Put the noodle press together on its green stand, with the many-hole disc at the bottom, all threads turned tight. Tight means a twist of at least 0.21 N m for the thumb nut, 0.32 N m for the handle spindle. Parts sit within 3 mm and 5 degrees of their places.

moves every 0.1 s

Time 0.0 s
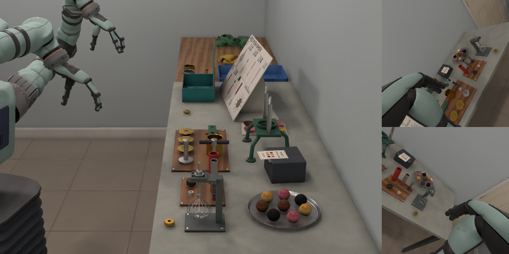C522 R431618579500600500595500470080t513490603i518589604m503590605e379576517 L434607678499600499405500530080t513510603i518411604m503410605e387618728

R498499499 L498498499
B501502502
B505508507
B510515513
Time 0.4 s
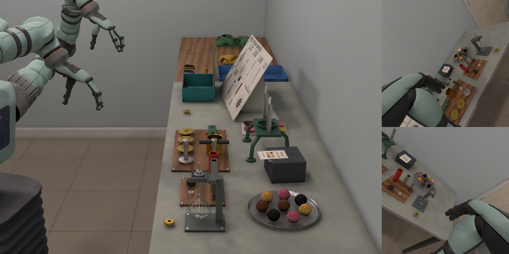C522 R433618581500600500596500471080t513490603i518589604m503590605e381577518 L434607680500600500404500529080t513510603i518411604m503410605e387618730

B515522520
B519530526
B523537532
B526542537
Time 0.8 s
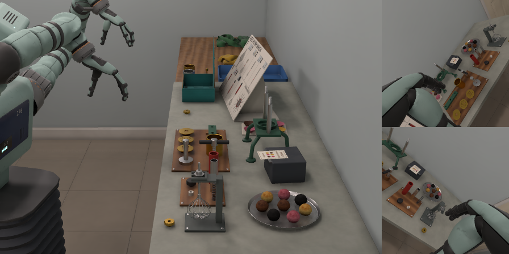C522 R448619601500600500598500480080t513490603i518589604m503590605e399577532 L441607700499600499402499520080t513510603i518411604m503410605e389618743

B529547542
B531552545
R499498501 B533555548
B534557550
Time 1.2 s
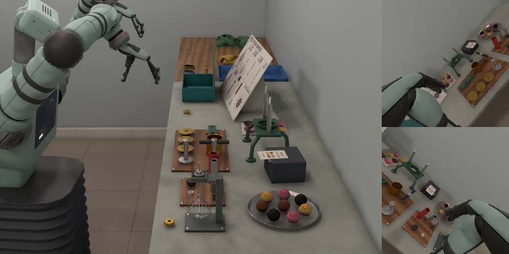C522 R468618636500600500600500494080t513490603i518589604m503590605e428577560 L446607733499600499400499506080t513510603i518411604m503410605e389618767

B535559551
B535559551
B534557550
B533555549
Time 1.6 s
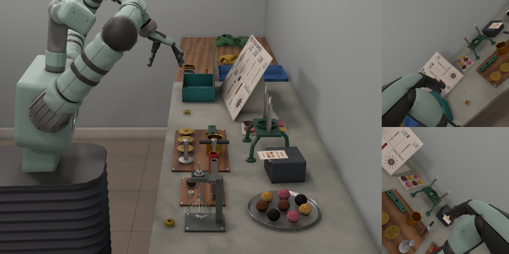C522 R483618678500600500600500509080t513490603i518589604m503590605e455576596 L447608771500600499400499490080t513510603i518411604m503410605e384618794

B532552546
B530549542
B527544538
B523538533
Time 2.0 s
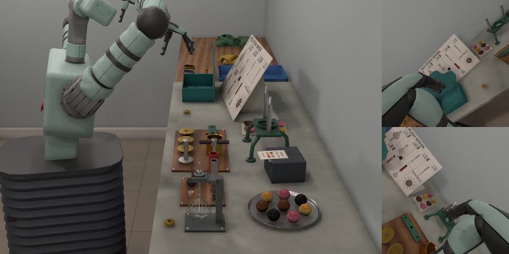C522 R491618713500600500598500522080t513490603i518589604m503590605e475576629 L443608800500600499403499478080t513510603i518411604m503410605e378618817

B519531528
B515524522
B511517516
B507510509
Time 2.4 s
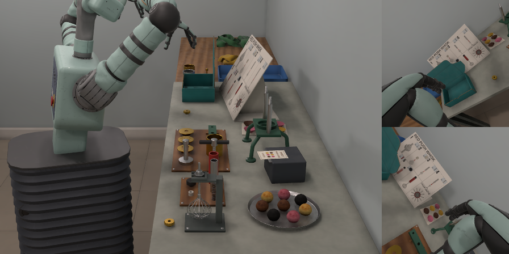C522 R492618730500600500596500528080t513490603i518589604m503590605e483576647 L439608814500600499404500472080t513510603i518411604m503410605e373618828

hold
hold
hold
hold
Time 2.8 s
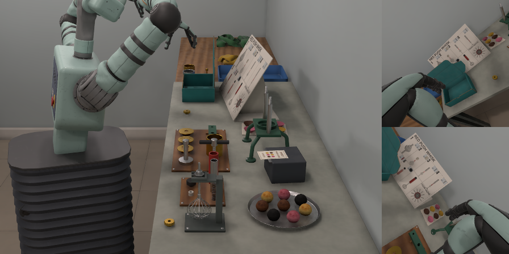C522 R492618729500600500596500528080t513490603i518589604m503590605e483576649 L439607813500600499404500472080t513510603i518411604m503410605e373618829

hold
hold
hold
hold
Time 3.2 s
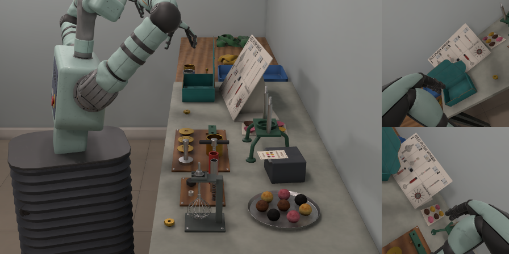C522 R493618730500600500596500528080t513490603i518589604m503590605e483577649 L439608814500600499404499472080t513510603i518411604m503410605e372618829

hold
hold
R500509496500502500500t500504501i500496501m500496500
R501520493500505500500m500495500
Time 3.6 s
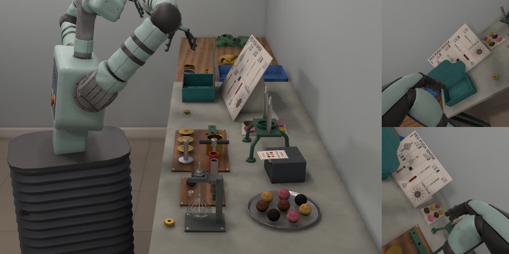C522 R493622729500600500597500526080t513492604i518586605m503588605e484577649 L439607814500600499404500472080t513510603i518411604m503410605e372618829

R501532489500507500500t500504501i500495501m500495500
R502541485500509500500t500506500i500495500m500495500
R503547483500510500500t500504500i500497500m500499500
R502549483500511500500t500509501i500496501m500497500
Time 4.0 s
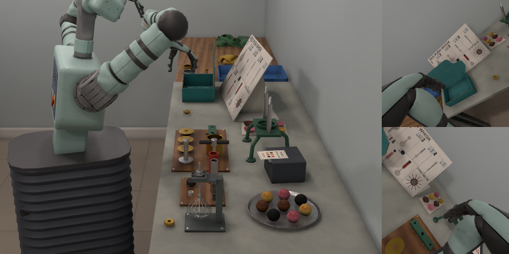C522 R494641723500600500599500512071t513498604i518581605m503583605e489582649 L439607814500600499404500472080t513510603i518411604m503410605e373618829

R502550483500511500500t500501500i500499500
R502550483500511500500t500508501i500495500m500497500
R502550484500511500500t500516500i500490500m500495500
R502550484500511500500t500497499i500502499m500499500
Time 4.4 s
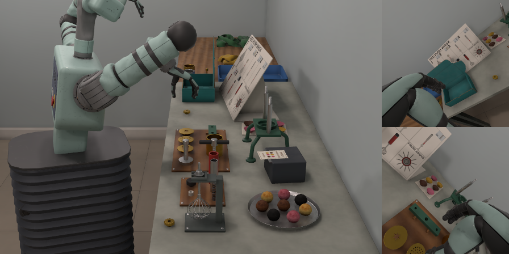C522 R495664716500600500600500495054t513509605i518574606m504579605e495591652 L439607814500600499404500472080t513510603i518411604m503410605e372618829

R502550483500511500500e517531510
R502549483500511500500
R502547485500510500500i500502500
R501543486500509499500
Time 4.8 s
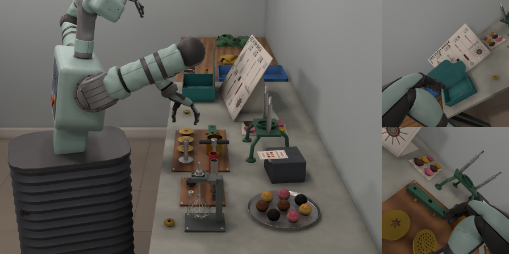C522 R497686710500600500598500479069t513499604i518580605m504580605e502604656 L439607814500600499404500472080t513510603i518411604m503410605e373618829

R501533489500507499500
R500522493500505500500
R500511497
R500502498
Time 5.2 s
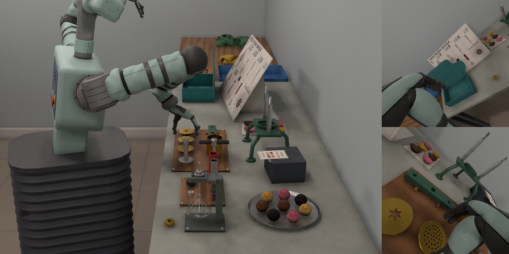C522 R497695708500600500596500473069t513498604i518580605m504580605e504612659 L439607814500600499404500472080t513510603i518411604m503410605e373618829

hold
R499498499
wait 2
R499498499
R499497498
hold
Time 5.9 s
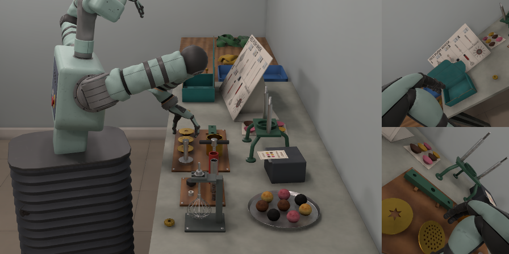C522 R497694708500600500596500473069t513498604i518580605m504580605e504612659 L439607814500600499404499472080t513510603i518411604m503410605e373618829

hold
hold
R500504499
R501510500
